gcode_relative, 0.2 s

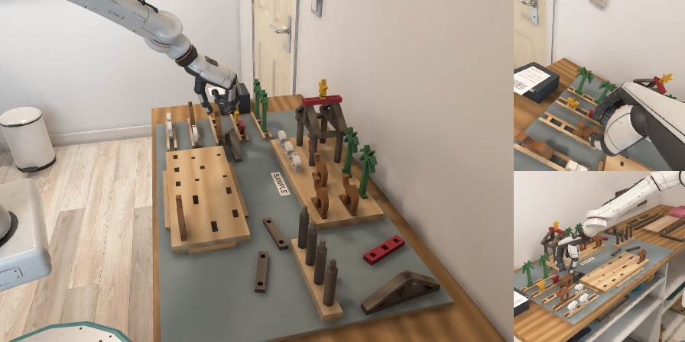R 715 251 127, 4 17 -98, 96 -28 0, 28, tips 21 42 176, 34 91 178, 9 91 178, -14 57 93, -30 55 85. Base. Camera 280 -807 630, 40 74 -54, 88 -48 -1

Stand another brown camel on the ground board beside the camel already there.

G91 G1 X-0.5 Y-0.1 Z-3.0 A0.0 B0.0 C0.0 S27.6
